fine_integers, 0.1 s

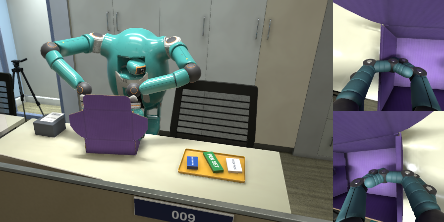R 550 -83 58, 32 27 -91, 10 -96 -25, 3, tips 0 -12 142, 12 -24 96, -12 39 145. L 534 117 58, 32 7 -95, 10 -99 -5, 0, tips 0 12 143, 12 24 95, -12 -20 146. Base. Camera 1747 441 762, -90 -13 -41, -15 99 2
55024,-8267,5798,-28276,-822,-4886,251,0,-1200,14220,1152,-2396,9632,-1151,3919,14532,53430,11657,5752,-30376,-1343,-4970,0,0,1228,14277,1152,2352,9490,-1151,-2020,14577,0,0,0

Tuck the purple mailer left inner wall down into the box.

54906,-8163,4119,-28168,-767,-4560,259,0,-1197,14217,1151,-1983,10366,-1152,3558,14497,53632,11419,4635,-30673,-1452,-4849,0,0,-872,13277,1151,1952,9990,-1151,731,13235,-2,9,3
